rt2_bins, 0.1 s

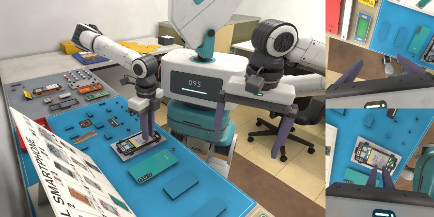R 335 -103 47, 0 0 -100, -98 18 0, 18. L 393 213 172, 0 0 -100, 0 -100 0, 128. Base. Camera 840 198 514, -77 -37 -52, -44 90 0

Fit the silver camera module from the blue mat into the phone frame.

0 126 138 128 128 128 155 220 128 128 128 128 128 128 0 128 128 128
